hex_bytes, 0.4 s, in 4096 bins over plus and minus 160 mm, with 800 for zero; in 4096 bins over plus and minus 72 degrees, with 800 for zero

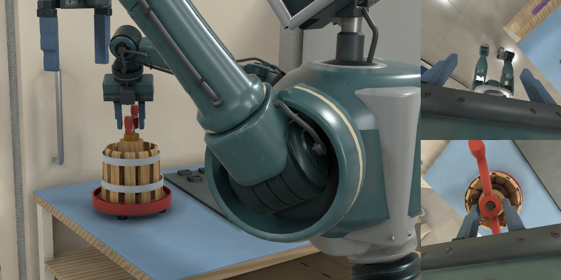R -181 294 1474, 0 93 38, 100 -1 4, 40. L -191 93 939, 0 100 0, 42 0 91, 110. Base. Camera 508, 0 22 98, 100 -2 0

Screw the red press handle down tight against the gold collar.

8987B36B08607DD829FFF800800800800800800000800800800
